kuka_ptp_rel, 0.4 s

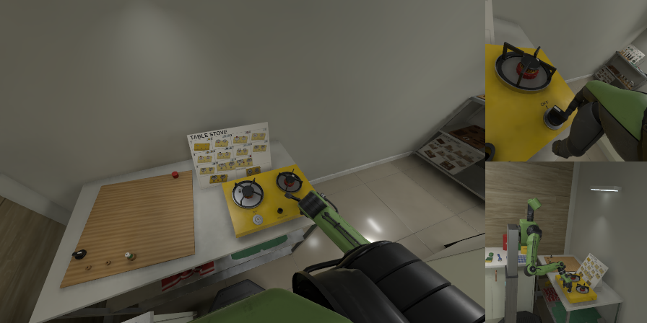R joints -20 39 120 -86 78, 350 -392 947, 0 0 -100, 50 -86 0, 32, tips 15 14 125, 15 79 125, 7 44 74, -10 40 66. Torso joints 860. Base. Head -18 48. Camera 125 -25 1614, 64 -21 -74, -31 -95 0

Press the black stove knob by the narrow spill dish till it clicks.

PTP_REL {A1 -1.50, A2 0.46, A3 1.11, A4 0.69, A5 0.28}
GRIP(32.2)
